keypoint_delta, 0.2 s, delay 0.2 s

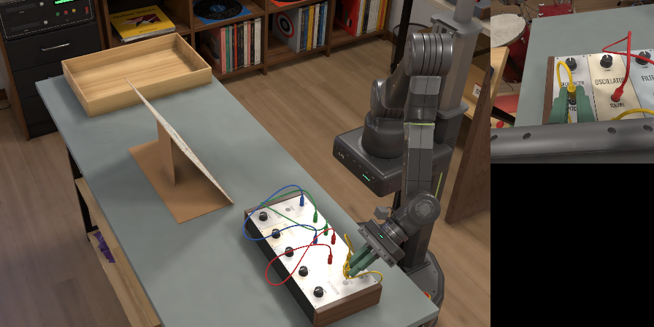R 253 1145 998, -74 57 -36, -44 0 90, 10. Base. Camera 2118, 0 63 77, 100 0 0

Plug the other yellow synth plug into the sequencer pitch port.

R499502499497503509506503491 B500500500
